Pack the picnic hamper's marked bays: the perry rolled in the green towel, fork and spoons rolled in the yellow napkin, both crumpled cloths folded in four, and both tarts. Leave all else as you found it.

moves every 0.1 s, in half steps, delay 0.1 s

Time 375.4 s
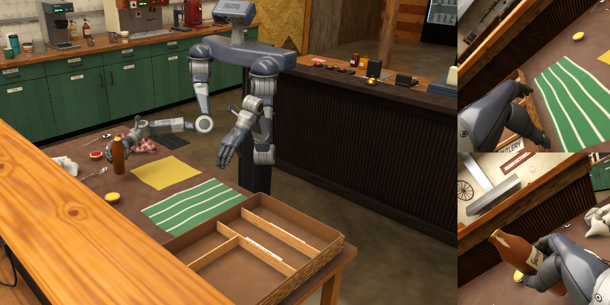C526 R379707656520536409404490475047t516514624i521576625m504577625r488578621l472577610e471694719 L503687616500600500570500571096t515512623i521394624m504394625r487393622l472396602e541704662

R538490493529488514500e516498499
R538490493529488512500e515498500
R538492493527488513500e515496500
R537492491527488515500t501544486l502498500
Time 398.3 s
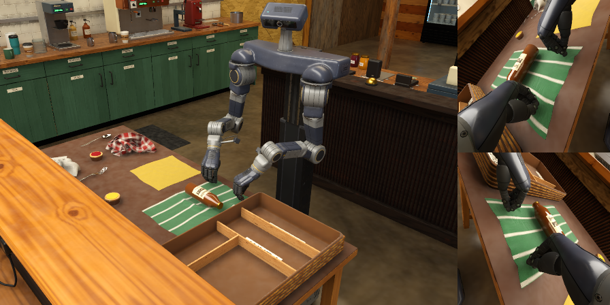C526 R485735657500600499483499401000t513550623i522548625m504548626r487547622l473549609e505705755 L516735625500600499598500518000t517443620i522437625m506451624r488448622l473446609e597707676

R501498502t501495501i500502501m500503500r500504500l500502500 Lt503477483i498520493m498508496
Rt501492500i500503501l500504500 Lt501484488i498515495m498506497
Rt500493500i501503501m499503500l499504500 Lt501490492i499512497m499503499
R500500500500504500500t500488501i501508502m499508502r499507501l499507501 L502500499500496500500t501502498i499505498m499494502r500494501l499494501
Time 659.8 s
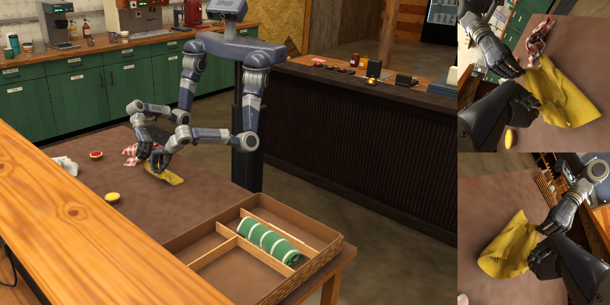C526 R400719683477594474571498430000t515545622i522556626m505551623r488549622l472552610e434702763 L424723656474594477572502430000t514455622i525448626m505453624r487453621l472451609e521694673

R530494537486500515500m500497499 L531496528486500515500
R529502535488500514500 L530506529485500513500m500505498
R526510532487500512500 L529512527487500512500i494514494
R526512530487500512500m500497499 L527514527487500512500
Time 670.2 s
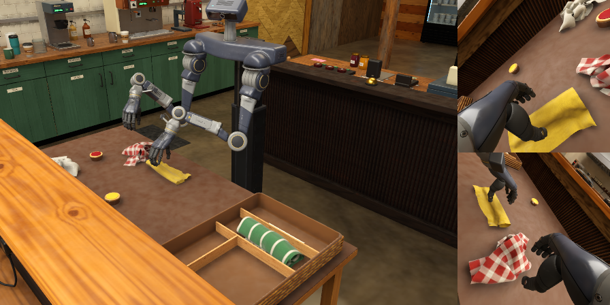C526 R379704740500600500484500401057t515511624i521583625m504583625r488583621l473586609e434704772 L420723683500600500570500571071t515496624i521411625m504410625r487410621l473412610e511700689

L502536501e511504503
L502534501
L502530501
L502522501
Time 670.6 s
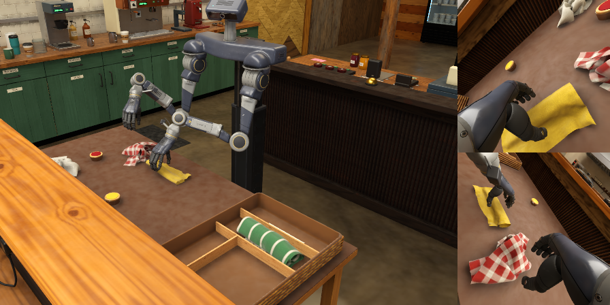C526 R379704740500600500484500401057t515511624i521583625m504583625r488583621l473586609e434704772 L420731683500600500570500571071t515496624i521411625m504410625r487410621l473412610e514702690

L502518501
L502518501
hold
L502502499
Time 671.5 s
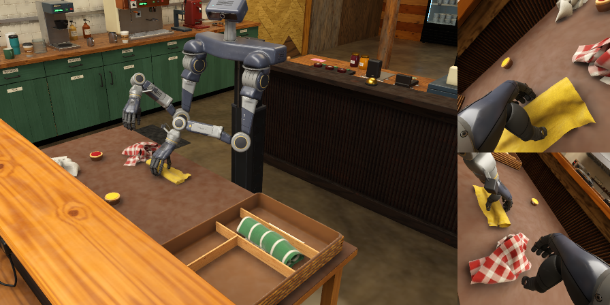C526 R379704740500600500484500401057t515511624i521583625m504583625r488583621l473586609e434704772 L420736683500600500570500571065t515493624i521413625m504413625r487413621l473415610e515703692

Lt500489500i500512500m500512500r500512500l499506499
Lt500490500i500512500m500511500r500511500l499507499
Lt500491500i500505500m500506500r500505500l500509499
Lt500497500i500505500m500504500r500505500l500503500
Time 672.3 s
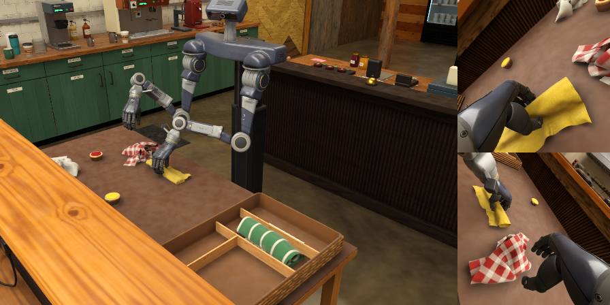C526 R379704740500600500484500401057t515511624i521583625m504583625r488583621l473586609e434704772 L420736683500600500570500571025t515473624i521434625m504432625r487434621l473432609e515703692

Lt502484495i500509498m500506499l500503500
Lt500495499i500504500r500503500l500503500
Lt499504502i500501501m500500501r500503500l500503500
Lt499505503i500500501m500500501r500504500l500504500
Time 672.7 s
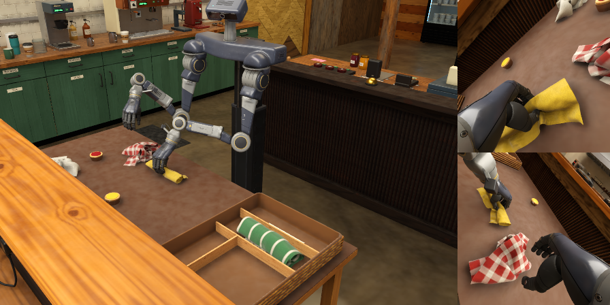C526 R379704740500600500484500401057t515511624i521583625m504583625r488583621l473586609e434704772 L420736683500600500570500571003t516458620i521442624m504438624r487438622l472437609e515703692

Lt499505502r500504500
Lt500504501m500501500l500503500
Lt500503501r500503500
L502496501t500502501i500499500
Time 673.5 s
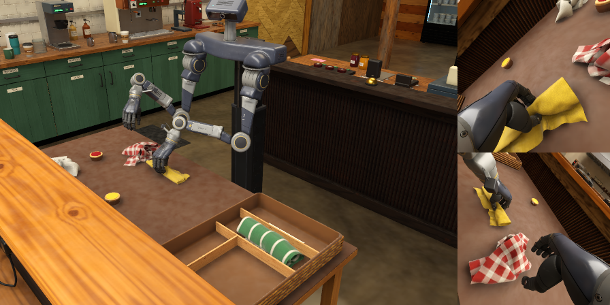C526 R379704740500600500484500401057t515511624i521583625m504583625r488583621l473586609e434704772 L420736683500600500570500571013t515468624i521440625m504438625r487444622l472442609e515703692

L502500499i500500501
Lt500494499i500503500m500502499
Lt501484495i500508498m500504498
Lt503475490i499513495m500507497r500501500l500501500
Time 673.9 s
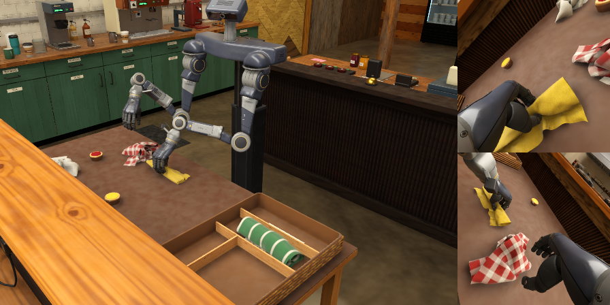C526 R379704740500600500484500401057t515511624i521583625m504583625r488583621l473586609e434704772 L420736683500600500570500571010t515466624i521442625m504439625r487444622l472442609e515703692

Lt503477490i499512495m500507497r500502500
Lt502482492l500502500
Li500512495m500504499r500502500
Li500513495m500504499
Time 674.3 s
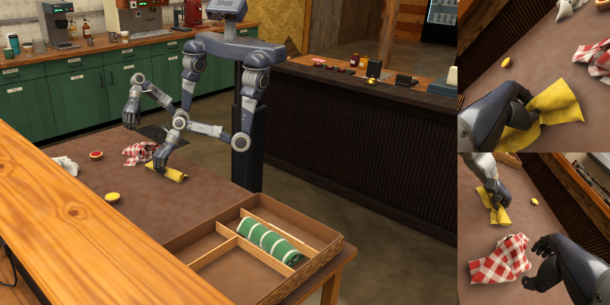C526 R379704740500600500484500401057t515511624i521583625m504583625r488583621l473586609e434704772 L420736683500600500570500571000t515457621i520443624m504443623r487445622l472444609e515703692

Lt503482492i500514495m500505499r500502500l500501500
Ll500502500
Lt502482492i499515494m501505498
Lt502482492m501505498r500502499
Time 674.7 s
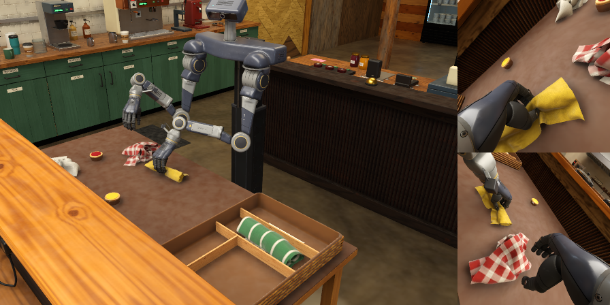C526 R379704740500600500484500401057t515511624i521583625m504583625r488583621l473586609e434704772 L420736683500600500570500571000t516456621i522443625m504445624r487447622l472445609e515703692

Li498516494l500501500
hold
Lm500506498l500501500
Lt502481491
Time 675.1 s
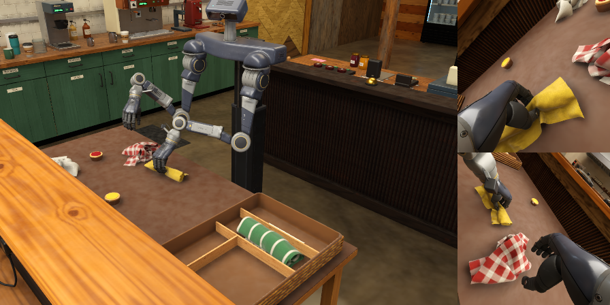C526 R379704740500600500484500401057t515511624i521583625m504583625r488583621l473586609e434704772 L420736683500600500570500571000t516456621i521443626m504445624r487448621l472446609e515703692

Li499517494r500502500l500501500
Lt503480491
L502496501i499517493m501506497l500501500
L502492501t502479490l500502500
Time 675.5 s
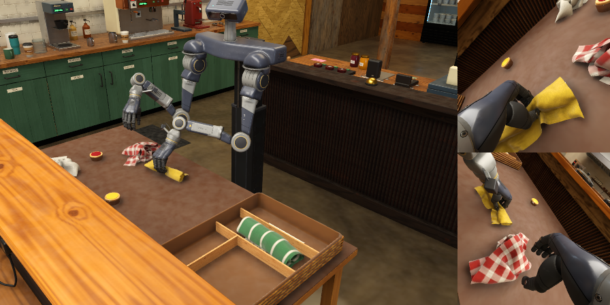C526 R379704740500600500484500401057t515511624i521583625m504583625r488583621l473586609e434704772 L420736683500600500570500571000t516457622i521443626m504446624r487449622l472447610e515703692

L500486500i499518493r501502500
L500484500
L502484501t502479490
L502480501m500506497
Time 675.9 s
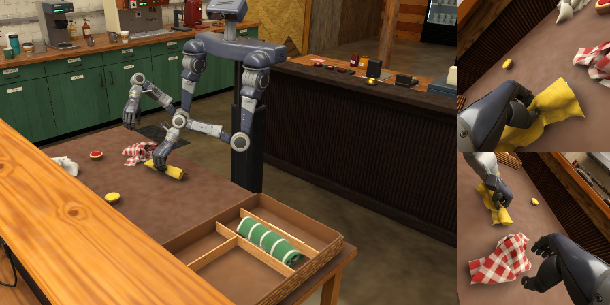C526 R379704740500600500484500401057t515511624i521583625m504583625r488583621l473586609e434704772 L420734683500600500570500571000t517457622i524444626m505446624r488450622l472448610e514702691

L502476499
L502478499
L502478501
L502478501
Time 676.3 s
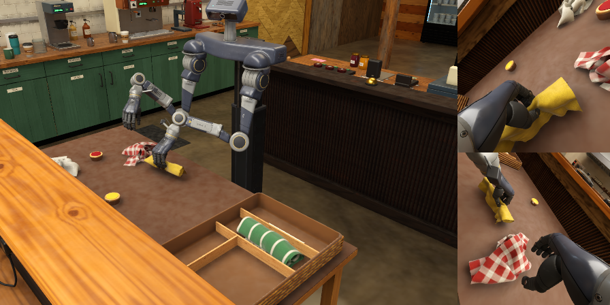C526 R379704740500600500484500401057t515511624i521583625m504583625r488583621l473586609e434704772 L420729683500600500570500571000t517456622i525444626m504447624r488450622l472448610e513702690

L502482501
L502488501
hold
hold
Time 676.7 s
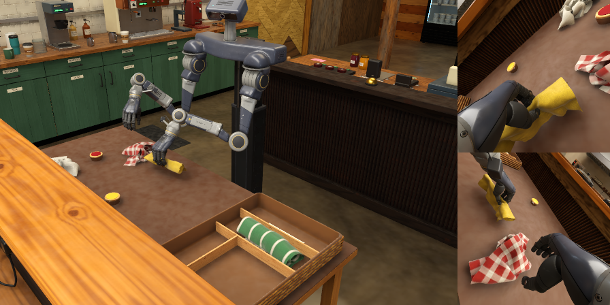C526 R379704740500600500484500401057t515511624i521583625m504583625r488583621l473586609e434704772 L420726683500600500570500571000t517456622i525444626m504447624r488450622l472448610e512701690

hold
hold
hold
hold
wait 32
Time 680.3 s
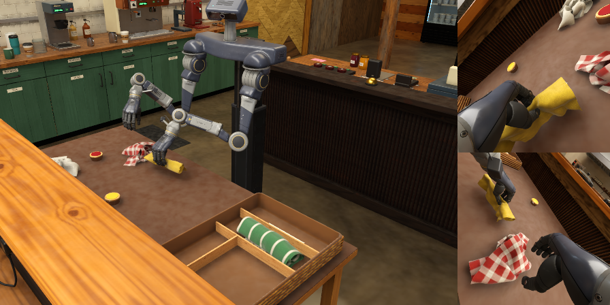C526 R379704740500600500484500401057t515511624i521583625m504583625r488583621l473586609e434704772 L420726683500600500570500571000t517456622i525444626m504447624r488450622l472448610e512701690

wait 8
L503486497503504503500
L506474494509508508500
L508470493509508510500
L510470491509508510500
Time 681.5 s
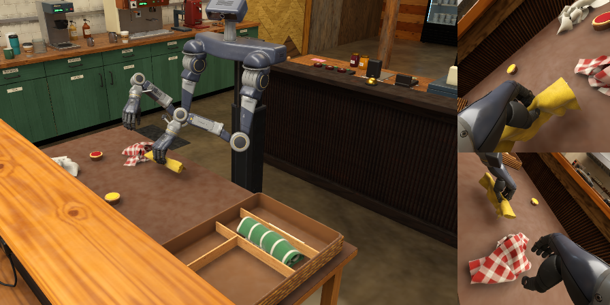C526 R379704740500600500484500401057t515511624i521583625m504583625r488583621l473586609e434704772 L420723682496600504573500569000t517456622i525444626m504447624r488450622l472448610e514701690

L516468483508506506500
L522466475505504503500
L525466472502504501500e512496486
L525466472501504502500e512496484
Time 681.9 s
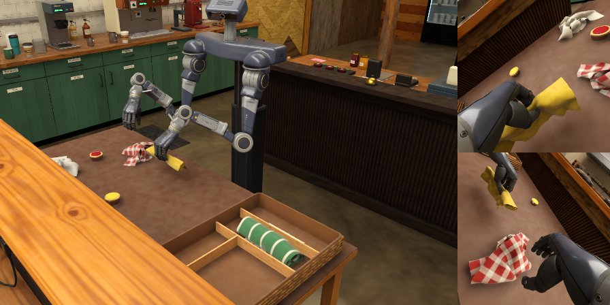C526 R379704740500600500484500401057t515511624i521583625m504583625r488583621l473586609e434704772 L424715677493599509576500565000t517456622i525444626m504447624r488450622l472448610e517702688

L525464472501502504500
L525466472502502501500
L516480483
hold
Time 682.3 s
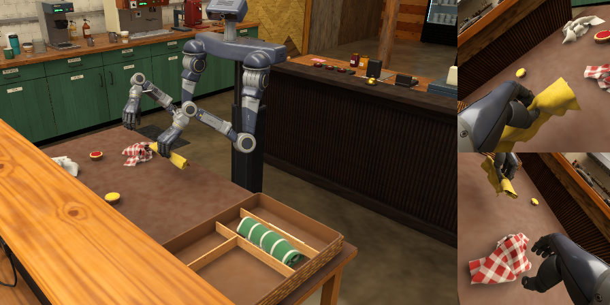C526 R379704740500600500484500401057t515511624i521583625m504583625r488583621l473586609e434704772 L428709672491599510577500564000t517456622i525444626m504447624r488450622l472448610e519701686

hold
hold
hold
L502498501501500502500
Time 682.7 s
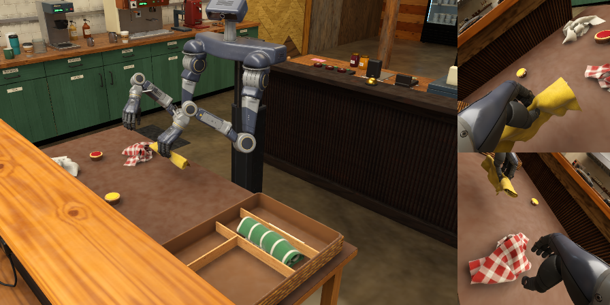C526 R379704740500600500484500401057t515511624i521583625m504583625r488583621l473586609e434704772 L428709672492599510577500564000t517456622i525444626m504447624r488450622l472448610e519701686

hold
B500501500
B500502500
B500503500
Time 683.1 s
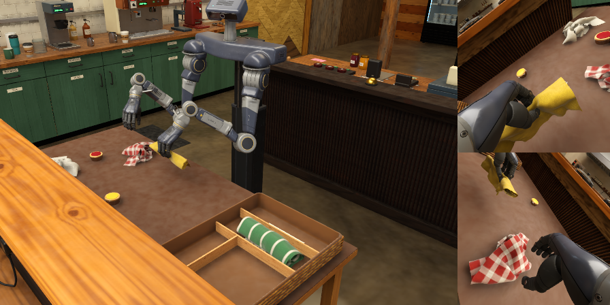C526 R379704740500600500484500401057t515511624i521583625m504583625r488583621l473586609e434704772 L428709672491599511577500564000t517456622i525444626m504447624r488450622l472448610e519701686

B500503500
B501504500
B501505500
L502498499 B500506500
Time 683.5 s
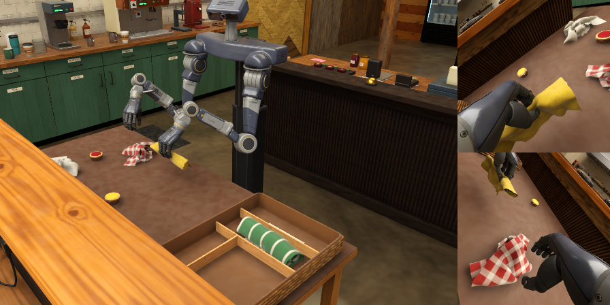C526 R381704739500600500484500401057t515511624i521583625m504583625r488583621l473586609e435704771 L430709671491599511577500564000t517456622i525444626m504447624r488450622l472448610e520701685

B500507500
B501508500
B501508500
B501508500
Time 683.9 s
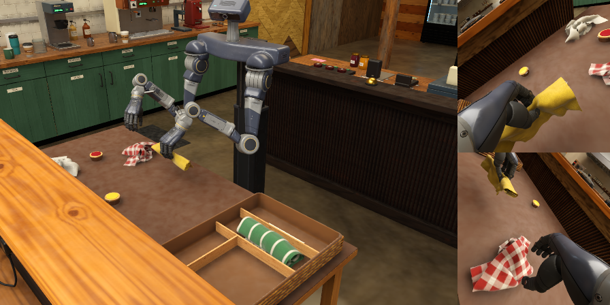C526 R383704737500600500484500401057t515511624i521583625m504583625r488583621l473586609e437704768 L432709668491599511577500564000t517456622i525444626m504447624r488450622l472448610e522701683

B501509500
B501510500
B500510500
B500510500
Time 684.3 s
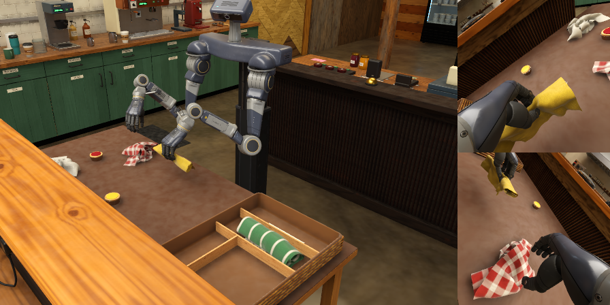C526 R385704733500600500484500401057t515511624i521583625m504583625r488583621l473586609e440704765 L434709665491599511577500564000t517456622i525444626m504447624r488450622l472448610e525701680

B501510500
B501510500
B501510500
B501510500
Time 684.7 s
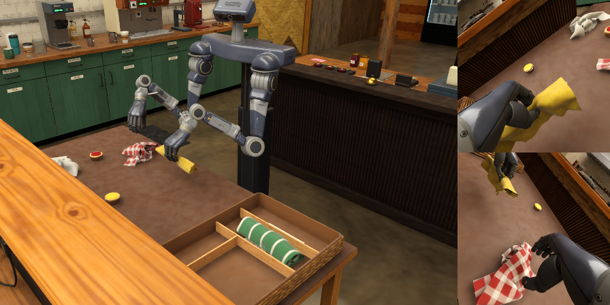C526 R389704730500600500484500401057t515511624i521583625m504583625r488583621l473586609e443704762 L438709662491599511577500564000t517456622i525444626m504447624r488450622l472448610e528701677

B501511500
B501511500
B501510500
B500509500
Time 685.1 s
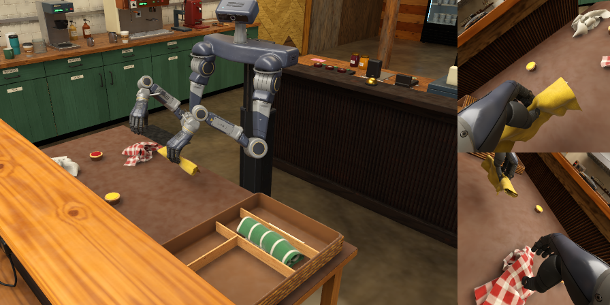C526 R392704727500600500484500401057t515511624i521583625m504583625r488583621l473586609e447704759 L441709658491599511577500564000t517456622i525444626m504447624r488450622l472448610e531701673

L501498502 B500509500
B501509500
R502498501 B501508500
B501507500
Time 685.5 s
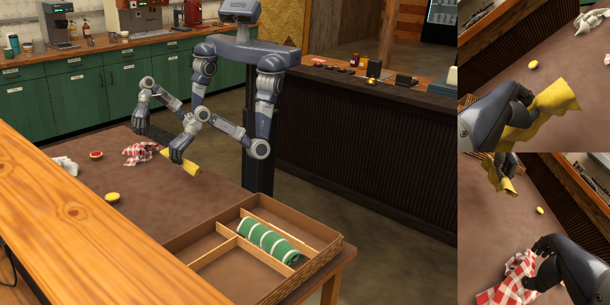C526 R395704724500600500484500401057t515511624i521583625m504583625r488583621l473586609e449704756 L444709655491599511577500564000t517456622i525444626m504447624r488450622l472448610e534701670

B501507500
B500507500
B500506500
B500505500
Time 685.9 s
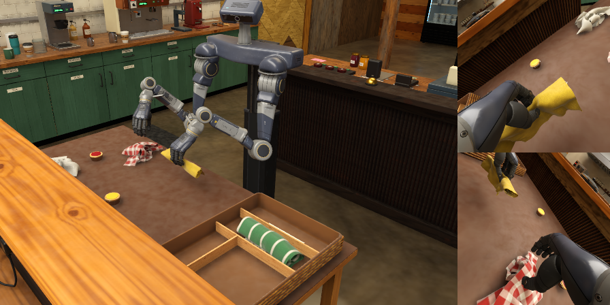C526 R397704721500600500484500401057t515511624i521583625m504583625r488583621l473586609e452704753 L446709653491599511577500564000t517456622i525444626m504447624r488450622l472448610e536701668

B500504500
B500503500
hold
B501501500
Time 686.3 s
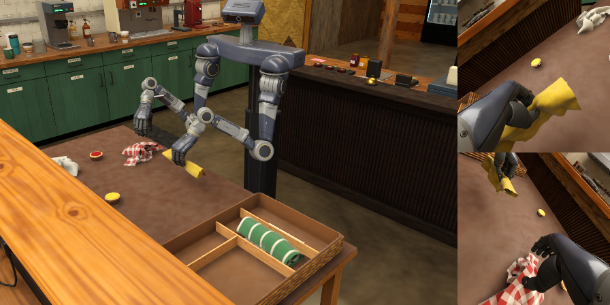C526 R398704720500600500484500401057t515511624i521583625m504583625r488583621l473586609e453704752 L447709652491599511577500564000t517456622i525444626m504447624r488450622l472448610e538701666

hold
hold
B500501500
B500503500
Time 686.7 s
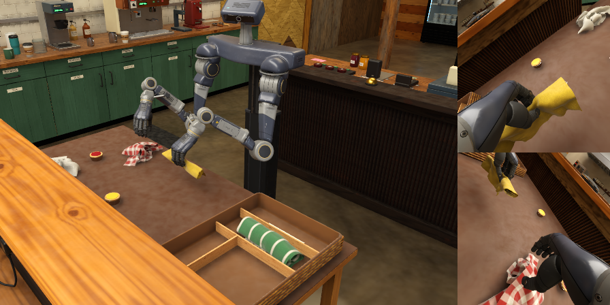C526 R398704720500600500484500401057t515511624i521583625m504583625r488583621l473586609e453704752 L447709652491599511577500564000t517456622i525444626m504447624r488450622l472448610e538701666

B500504500
B500505500
B500506500
B501507500
